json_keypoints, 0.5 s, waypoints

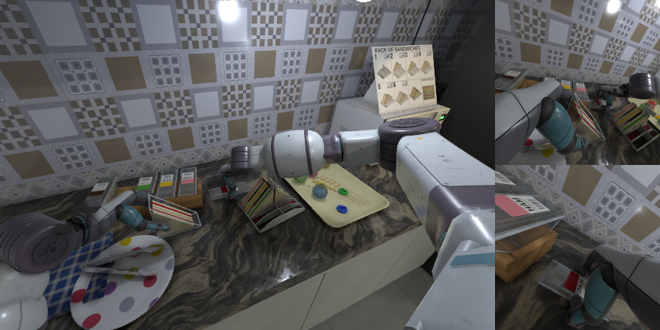R 763 -353 5, 1 2 -100, 97 -26 0, 28, tips 24 25 133, 25 92 134, 8 55 79. L 621 -64 158, -16 -71 -69, -98 21 1, 52, tips 22 -22 153, 30 -94 155, 6 -94 154. Base. Head -34 35. Camera 175 -49 595, 68 -46 -57, -56 -83 0
{"right": {"points": [761.9, -355.5, 125.2, 739.6, -346.6, 5.2, 786.3, -359.0, 5.3], "thumb": [24.0, 24.7, 133.0], "index": [24.8, 91.6, 133.8], "middle": [8.5, 55.1, 79.3]}, "left": {"points": [639.2, 21.2, 240.5, 585.6, -56.3, 158.2, 655.5, -71.1, 157.5], "thumb": [21.8, -21.9, 153.1], "index": [30.2, -93.5, 154.7], "middle": [5.7, -94.0, 154.2]}, "base": [0.0, 0.0, 0.000], "head": [-0.598, 0.607]}

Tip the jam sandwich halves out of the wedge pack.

{"right": {"points": [762.4, -356.5, 169.7, 738.3, -347.2, 49.8, 787.6, -360.3, 49.7], "thumb": [24.0, 22.1, 135.2], "index": [24.0, 92.6, 135.9], "middle": [8.5, 54.1, 86.2]}, "left": {"points": [639.8, 21.1, 240.7, 593.2, -58.0, 158.3, 649.0, -69.8, 157.7], "thumb": [24.8, -59.9, 143.1], "index": [29.2, -66.5, 148.5], "middle": [6.0, -81.2, 150.9]}, "base": [-0.1, 0.0, 0.000]}
